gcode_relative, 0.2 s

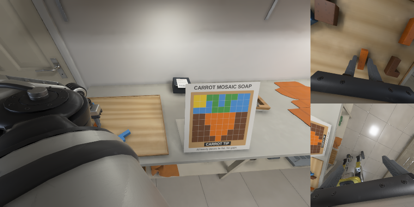R 366 -255 393, 0 0 -100, 0 -100 0, 110. L 95 531 32, 0 0 -100, -81 59 -1, 30. Base. Head 49 42. Camera 95 63 498, 49 56 -67, 75 -66 0

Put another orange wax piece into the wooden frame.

T2 G91 G1 X-0.1 Y0.0 Z-0.8
